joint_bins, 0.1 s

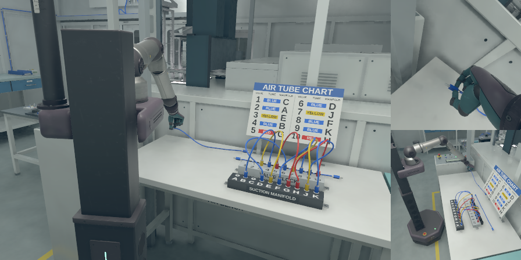R joints 0 83 -6 53 -1 7 18, 773 -25 86, 3 7 -100, 97 -25 1, 1, tips 18 35 106, 19 57 108, 7 45 62, -10 43 56, -22 42 51. Torso joints 883. Base. Camera -752 -289 554, 95 8 -29, 9 -100 2

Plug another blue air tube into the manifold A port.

137 114 137 142 123 129 118 1 128 128 128 128 128 128 128 128 128 128 128 128 128 128 128 128 128 128 128
